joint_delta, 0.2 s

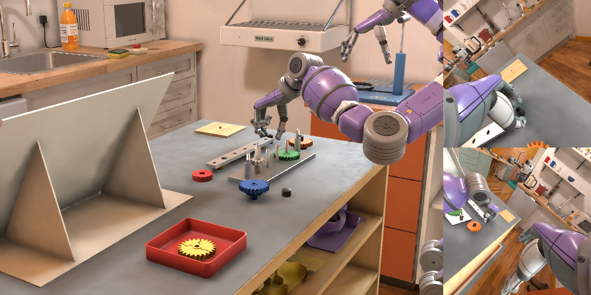R joints 156 17 -80 126 -87 99 -71, 353 38 215, 0 0 -100, 100 0 0, 96, tips 15 -12 123, 21 106 124, 4 106 125, -13 107 122. L joints 81 45 -36 106 51 -83 24, 578 203 26, 0 0 -100, -96 27 0, 28, tips 15 -25 124, 24 -68 125, 6 -69 125, -10 -40 66. Torso joints 353. Base. Camera 208 1703 489, 31 -90 -31, -95 -32 -1

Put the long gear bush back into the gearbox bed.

L492501501497498511498493t500498500i500505500m500504500r500500500
